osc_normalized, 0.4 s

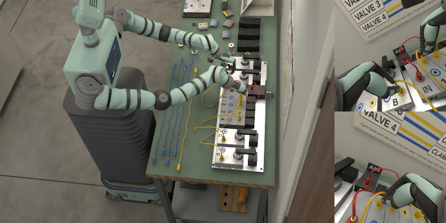R 649 59 102, 9 28 -95, 96 -29 1, 0, tips 14 29 105, 14 46 105, 5 38 54. L 585 181 101, 7 -28 -96, -97 -24 0, 3, tips 13 -28 104, 13 -49 105, 5 -37 58. Base. Camera 687 -1132 1615, -20 56 -80, 98 17 -13

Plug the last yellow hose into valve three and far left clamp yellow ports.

[-0.205, -0.295, 0.308, -0.307, 0.054, 0.069, 0.73, -0.003, -0.033, 0.000, -0.006, 0.057, 0.002, 0.000, -0.003, 0.024, -0.138, 0.098, 0.311, 0.304, 0.034, -0.070, 0.73, 0.000, 0.009, 0.000, 0.000, -0.006, -0.001, 0.000, -0.001, 0.016, 0.000, 0.000, 0.000]
